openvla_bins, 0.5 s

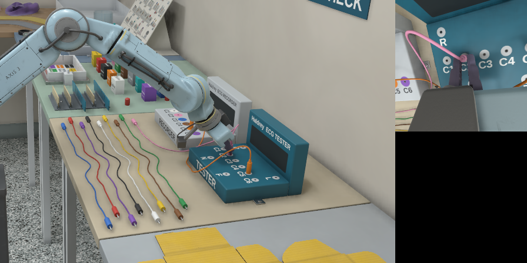R 77 38 1539, 51 68 53, 36 39 -85, 11. Base. Camera 659, 8 -93 -37

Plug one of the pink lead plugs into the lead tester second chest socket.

128 128 128 128 128 128 91 128 128 128
